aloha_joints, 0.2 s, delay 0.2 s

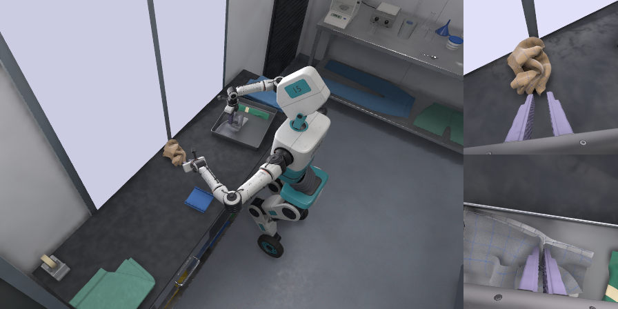R joints 94 15 -106 62 101 -79 34, 573 -103 23, 0 0 -100, 21 -98 0, 8. L joints 63 82 -74 106 85 -37 0, 552 375 61, 64 -28 -71, -40 -92 0, 25. Torso joints 252. Base. Camera -290 1231 1639, 33 -53 -78, -81 -58 6
[1.106, 1.437, -1.287, 1.842, 1.475, -0.642, -0.009, 0.20, 1.649, 0.257, -1.846, 1.086, 1.763, -1.385, 0.590, 0.06, 0.252, 0.000, 0.000, 0.000]

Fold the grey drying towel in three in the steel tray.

[1.106, 1.437, -1.287, 1.842, 1.476, -0.642, -0.009, 0.20, 1.671, 0.280, -1.834, 1.110, 1.768, -1.407, 0.589, 0.02, 0.252, 0.000, 0.000, 0.000]
